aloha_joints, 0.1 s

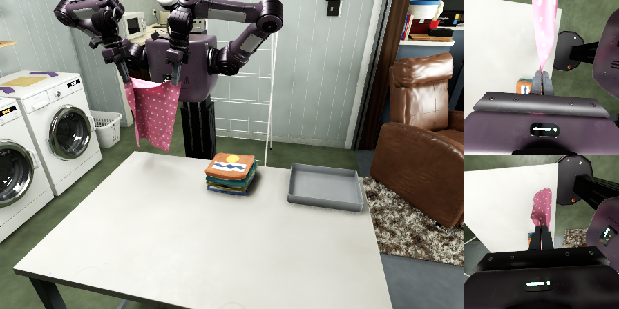R joints 155 46 -109 123 -76 55 83, 339 -122 1186, 0 21 -98, -100 0 0, 3. L joints 145 41 -97 121 -78 52 89, 339 79 1187, 0 -21 -98, -100 0 0, 2. Torso joints 705. Base. Camera 1370 522 1513, -84 -19 -51, -21 98 -1
[2.530, 0.716, -1.697, 2.108, -1.359, 0.901, 1.548, 0.02, 2.709, 0.808, -1.906, 2.154, -1.324, 0.961, 1.440, 0.02, 0.705, 0.000, 0.000, 0.000]

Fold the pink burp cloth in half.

[2.529, 0.703, -1.710, 2.090, -1.365, 0.892, 1.529, 0.03, 2.698, 0.799, -1.915, 2.138, -1.322, 0.950, 1.429, 0.03, 0.705, 0.000, 0.000, 0.000]
